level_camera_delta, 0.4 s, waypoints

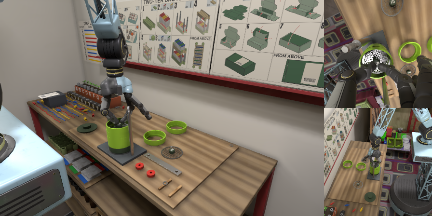R -172 343 730, 0 100 0, 92 0 39, 3, tips 0 -16 175, 30 109 169, 0 10 176, -30 111 168. Base. Camera 1275, -1 38 93, 100 2 0

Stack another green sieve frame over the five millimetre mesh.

R500479500500499500519t500492501i500516488m500511501r500514489 B500500500
